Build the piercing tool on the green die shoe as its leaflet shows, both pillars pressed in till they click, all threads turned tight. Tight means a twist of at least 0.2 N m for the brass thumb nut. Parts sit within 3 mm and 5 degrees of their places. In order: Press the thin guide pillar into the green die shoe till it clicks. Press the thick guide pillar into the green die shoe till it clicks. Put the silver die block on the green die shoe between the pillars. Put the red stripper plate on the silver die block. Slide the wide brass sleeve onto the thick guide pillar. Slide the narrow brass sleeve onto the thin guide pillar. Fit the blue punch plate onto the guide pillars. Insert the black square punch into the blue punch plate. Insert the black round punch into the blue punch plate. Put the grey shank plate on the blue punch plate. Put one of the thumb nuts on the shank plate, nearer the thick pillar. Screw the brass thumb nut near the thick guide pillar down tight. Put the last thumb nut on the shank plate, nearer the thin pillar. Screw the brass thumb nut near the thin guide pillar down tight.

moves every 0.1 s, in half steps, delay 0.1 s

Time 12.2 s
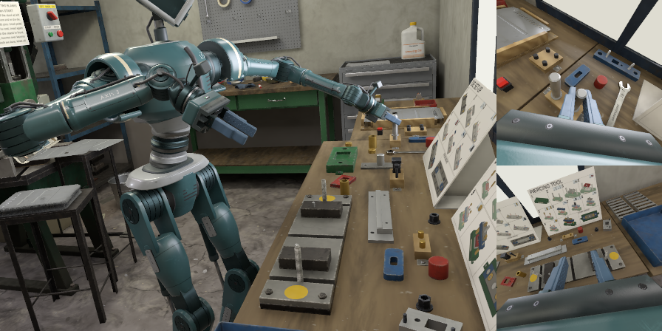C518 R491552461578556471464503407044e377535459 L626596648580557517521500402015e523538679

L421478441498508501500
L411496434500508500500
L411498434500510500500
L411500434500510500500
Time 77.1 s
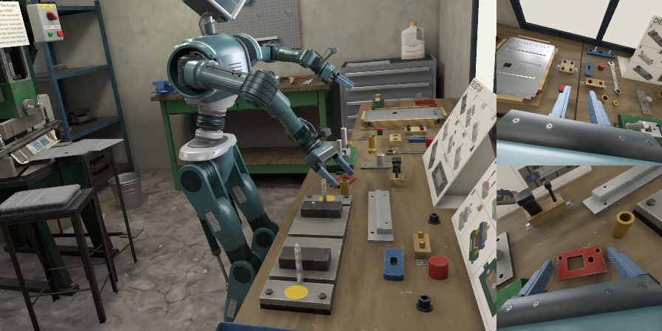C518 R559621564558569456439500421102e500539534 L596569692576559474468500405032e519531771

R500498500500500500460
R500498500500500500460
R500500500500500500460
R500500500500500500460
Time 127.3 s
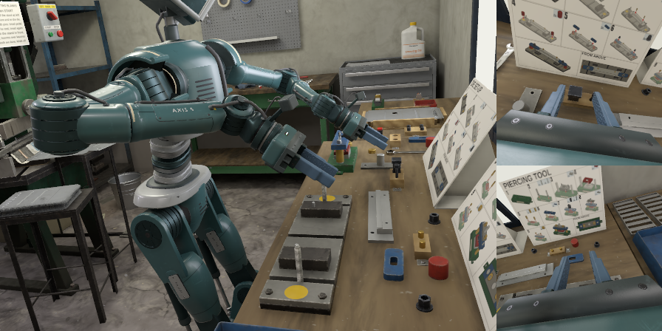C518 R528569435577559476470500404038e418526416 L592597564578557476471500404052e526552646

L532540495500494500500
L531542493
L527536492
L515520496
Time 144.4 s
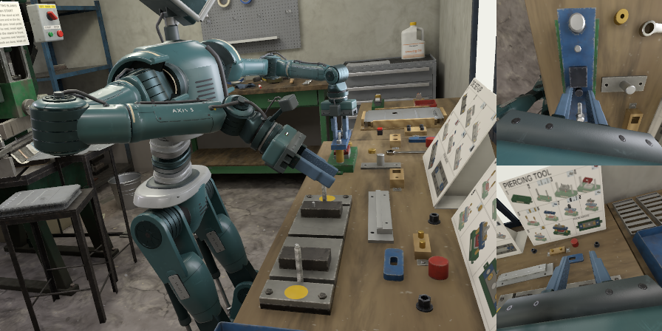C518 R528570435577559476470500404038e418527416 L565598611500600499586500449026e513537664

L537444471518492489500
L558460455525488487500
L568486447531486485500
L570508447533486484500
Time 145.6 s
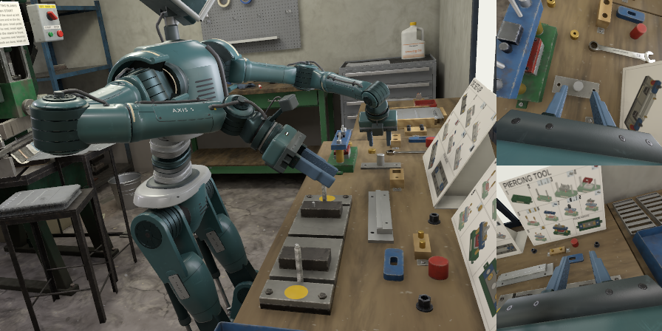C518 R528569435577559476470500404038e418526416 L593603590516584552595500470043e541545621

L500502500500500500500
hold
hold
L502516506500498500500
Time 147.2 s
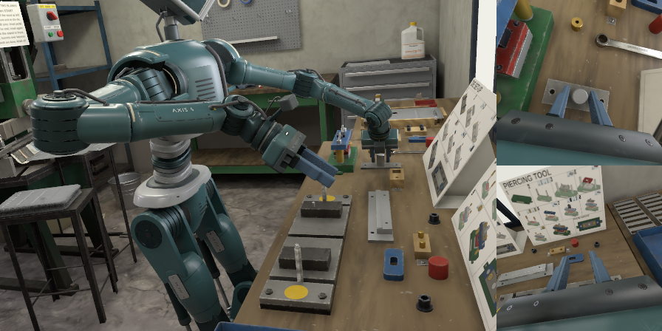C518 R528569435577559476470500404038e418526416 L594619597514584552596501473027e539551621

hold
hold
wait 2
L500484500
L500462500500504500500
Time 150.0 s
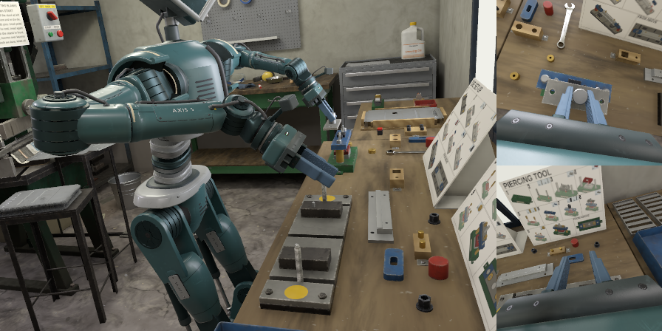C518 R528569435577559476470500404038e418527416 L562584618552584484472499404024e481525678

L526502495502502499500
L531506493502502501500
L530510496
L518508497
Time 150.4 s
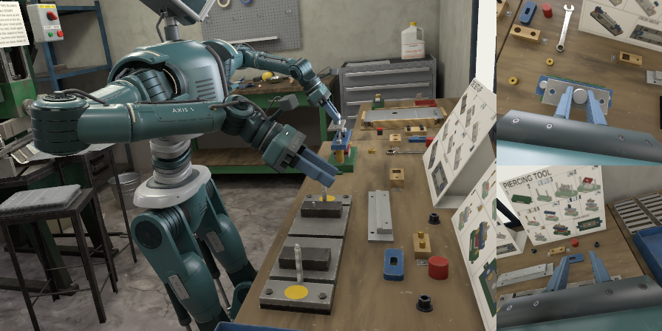C518 R528569435577559476470500404038e418527416 L567585617551585485472500404024e488526677

L506502498
hold
hold
hold
L498500501498500501500
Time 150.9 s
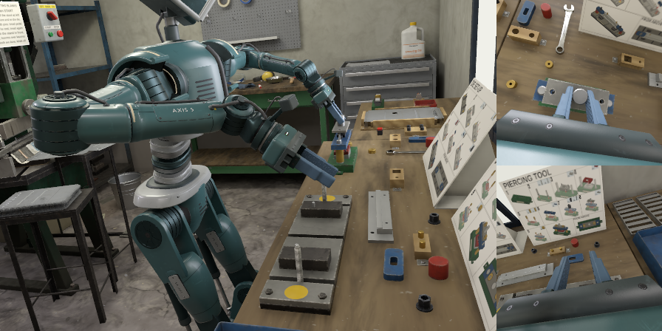C518 R528569435577559476470500404038e418527416 L569586617551585485472500404024e489526677

L498504501
L498506501
L498506499
L499504498
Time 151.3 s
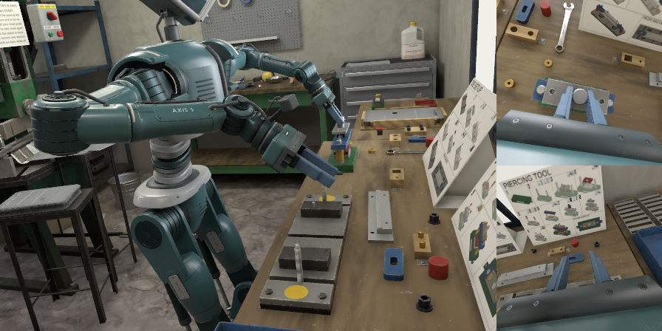C518 R528569435577559476470500404038e418527416 L569588617551585484472499404024e489527677

hold
hold
hold
L498508501
L498518501
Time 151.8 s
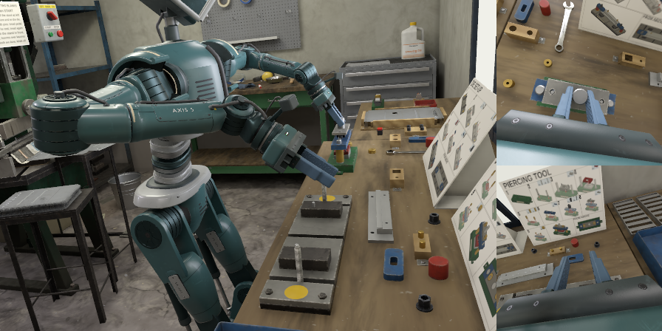C518 R528569435577559476470500404038e418527416 L569588617551585484472499404024e489527676

L498518501
L500508500
hold
hold
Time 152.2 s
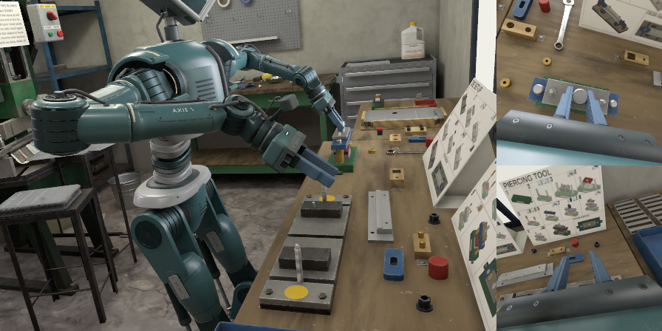C518 R528569435577559476470500404038e418527416 L569592617551584484472499404024e490527676

L500504500501500502513
hold
hold
hold
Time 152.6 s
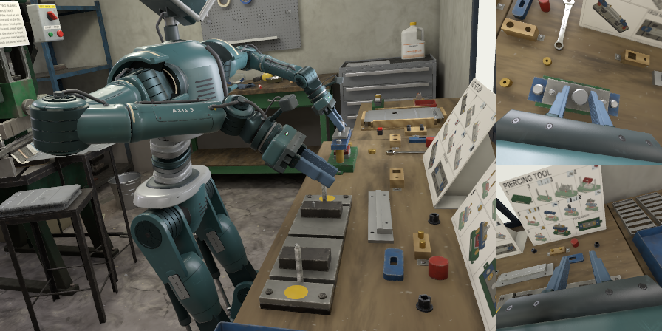C518 R528569435577559476470500404038e418527416 L569592617551585485472499404037e490527676

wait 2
L496488501
L491472505
L491446513501494504500
L500432523503486510507
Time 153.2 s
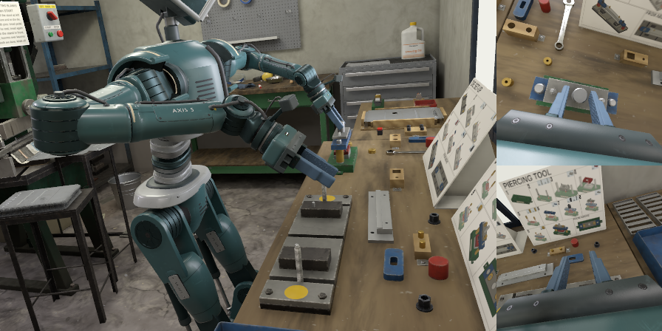C518 R528570435577559476470500404038e418527416 L568588618550585485472499404037e488526677

L532454533503474518500
L566490542505464526500
L580524542504460530500
L577542538502460531500
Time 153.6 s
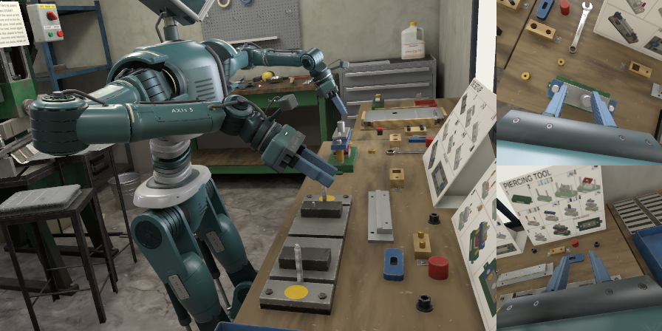C518 R528569435577559476470500404038e418527416 L576581625539592496493499400044e500528673

L568556535500458529500e583510456
L561566533499458527500e579512449
L559572531497460528500
L551576527494462529500
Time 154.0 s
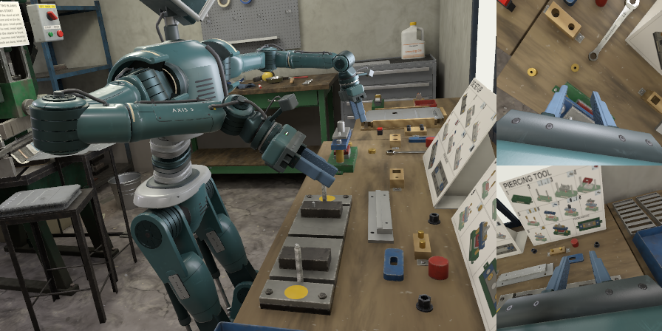C518 R528570435577559476470500404038e418527416 L590593632517598503523499403044e517532662

L543564521494466523500
L532548516496474516500
L519528509498486509500
L507514504499494502500
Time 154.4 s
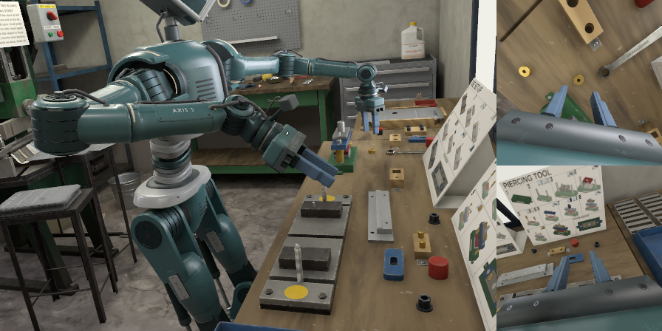C518 R528569435577559476470500404038e418527416 L598606636501600500544500410044e527537651

hold
L501502502500498500500
hold
hold
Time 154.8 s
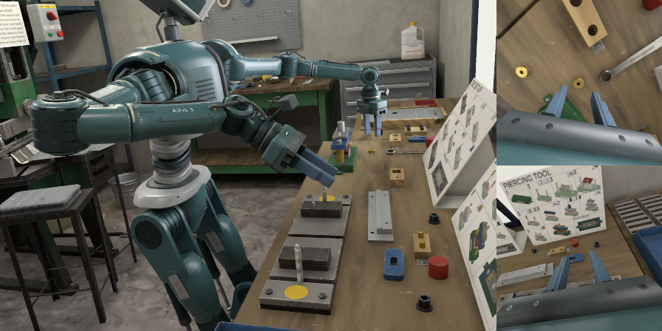C518 R528569435577559476470500404038e418527416 L599607636500600500546500411044e527537650

L498516499
L495534497500502500500
L493550498
L495556497499500502500
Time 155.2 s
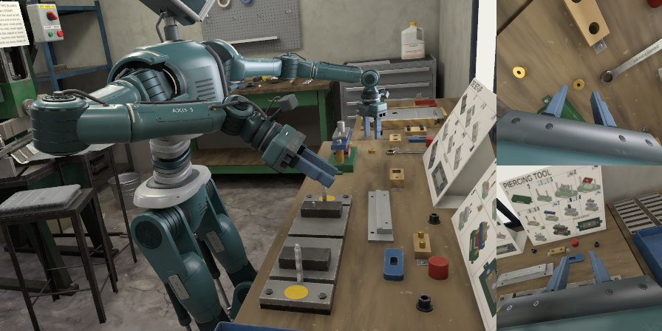C518 R528569435577559476470500404038e418527416 L598612636500600500545500411044e527539650

L498556499
L499550498
L500530500
hold
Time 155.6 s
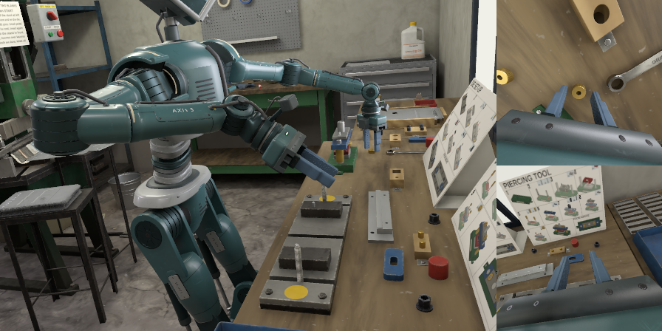C518 R528569435577559476470500404038e418527416 L598623636499600500546500411044e529544647

hold
L498498501500500500460
L500500500500500500460
L500500500500500500460
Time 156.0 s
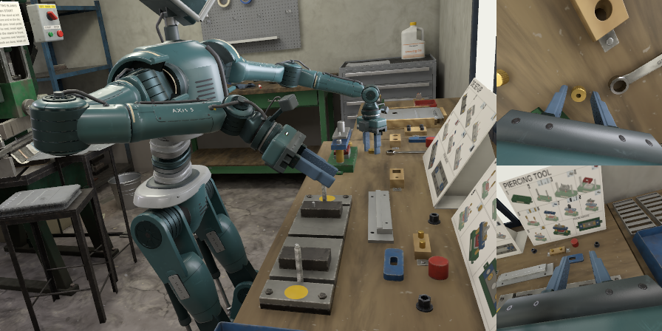C518 R528569435577559476470500404038e418527416 L597623636499600499546500411039e529544647

L500500500500502500465
hold
hold
hold
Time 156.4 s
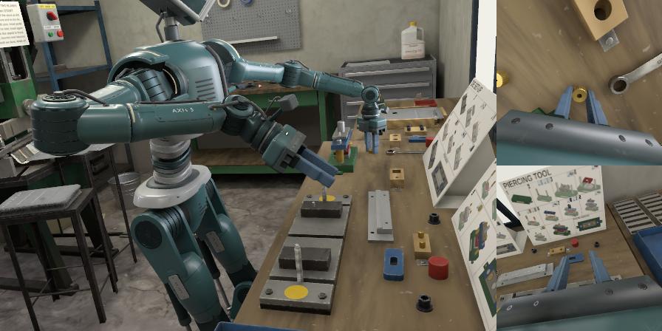C518 R528569435577559476470500404038e418527416 L598623636499600499545500411026e529544647

hold
L500482500500496500500
L498464501500488500500
L496454499499458498500
L493454498499426498500e493476519
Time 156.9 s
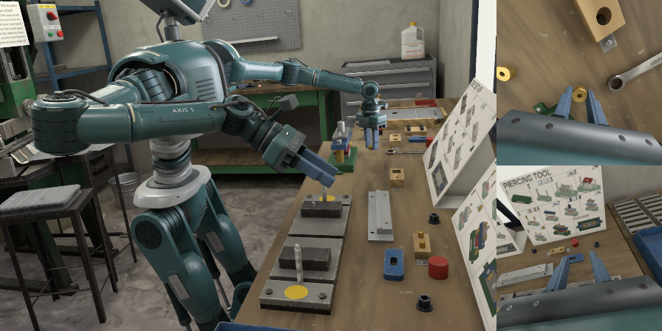C518 R528569435577559476470500404038e418527416 L597617636499600500557500418026e527541649

L493456498500410500500e488474518
L491458498498406501500e488476518
L491460496498406501500
L491458498499404498500
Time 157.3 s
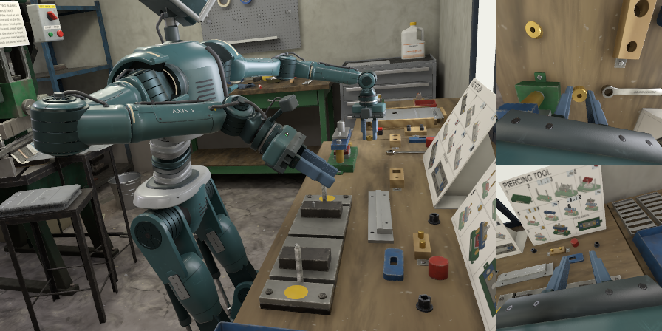C518 R528569435577559476470500404038e418527416 L595608635500600499596500472026e525537653

L491460496499406498500
L489460499498406501500
L489460497498406501500
L489462499500406500500
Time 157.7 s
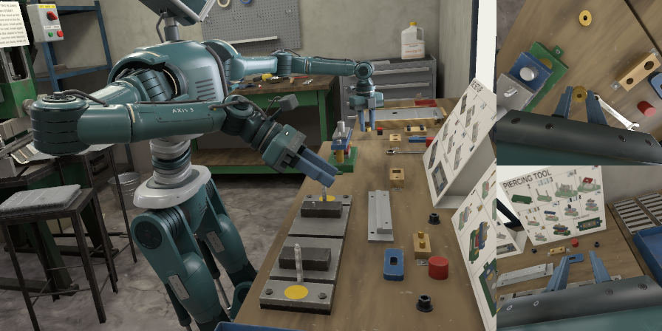C518 R528569435577559476470500404038e418527416 L593599635501600500592500540026e522534656

L489460497500406500500e489480512
L487460497498406499500
L487462497498406501500
L485462498498406501500
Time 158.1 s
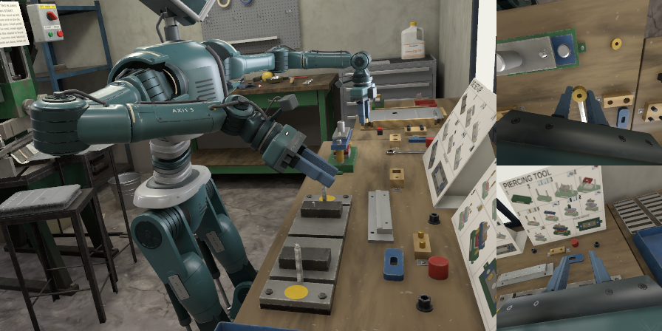C518 R528569435577559476470501404038e418527416 L591591634501600500546500589026e520531659

L484462496500406500500
L482464495500406500500
L480466495498406501500
L478466496498404501500
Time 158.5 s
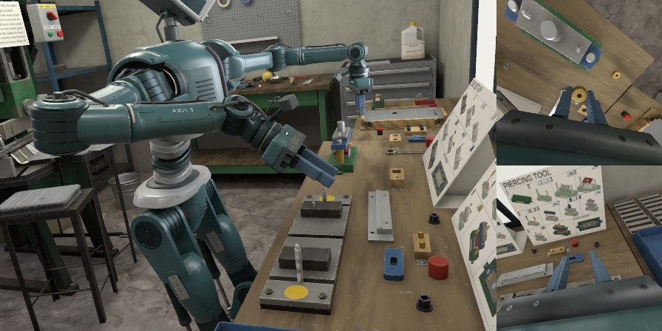C518 R528570435577559476470501404038e418527416 L587583633500600501478499598026e518530661

L473470493500404500500e487488512
L469476492500406500500e482488516
L464490491498406501500e478494517
L464506491498406499500e478502517
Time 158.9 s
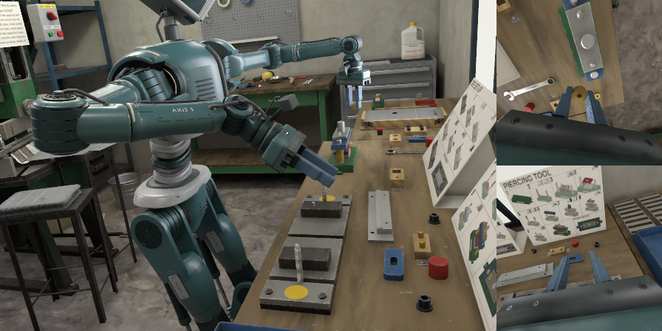C518 R528569435577559476470501404038e418526416 L580578632499600501421499561026e514528664

L467518493498406501500e478502517
L469526494498406501500
L473530493498406501500
L477532494498410501500
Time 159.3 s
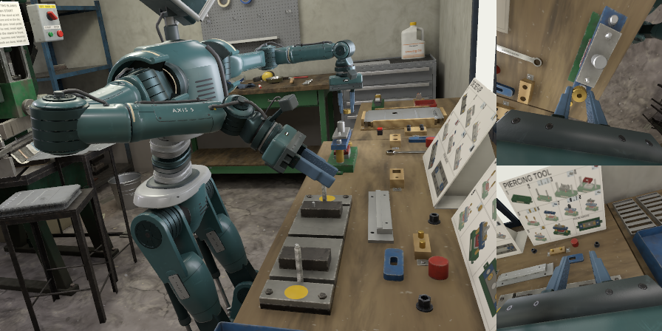C518 R528570435577559476470500404038e418526416 L574583630499600500400499496026e510529667

L482526495498424501500
L486520496500442500500
L491512498500464500500
L496506499500482500500
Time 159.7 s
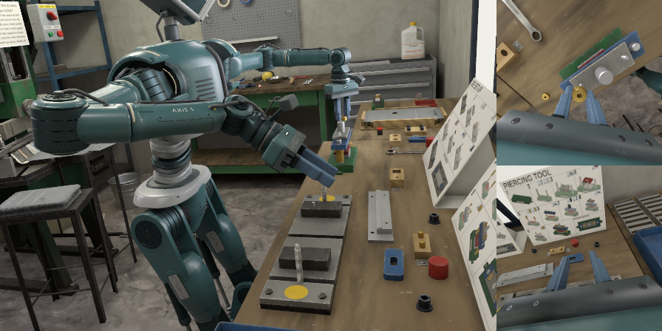C518 R528569435577559476470500404038e418526416 L571588629499600500411499454026e508530668

hold
hold
L499506498
L497512497499500498500
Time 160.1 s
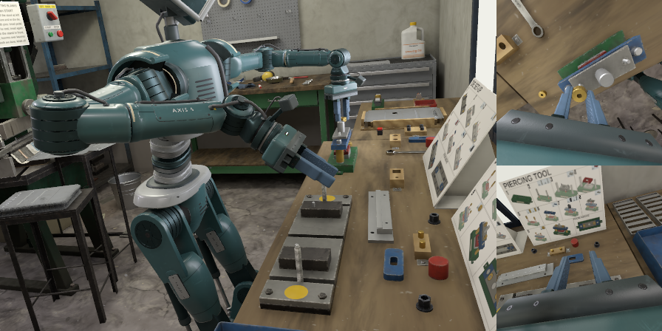C518 R528569435577559476470500404038e418526416 L571588629499600500413499451026e508530668

L497512497
L500508500
L500506500
hold
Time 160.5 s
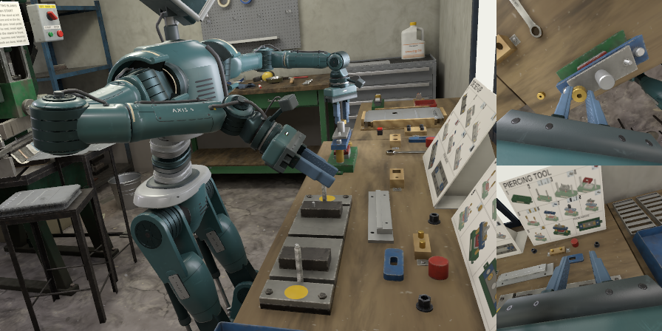C518 R528569435577559476470500404038e418526416 L570591629500600499413499451026e508530668

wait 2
L500502500
L501506502502500501500
L501508502
L500510500500500500500
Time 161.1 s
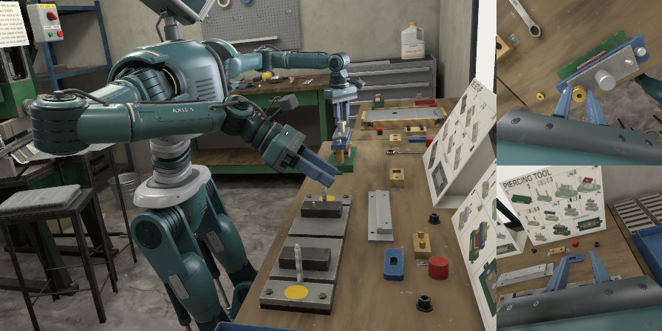C518 R528569435577559476470500404038e418526416 L570592629499600500413500451026e508530668

hold
L500502500
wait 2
L500502500
L500506500
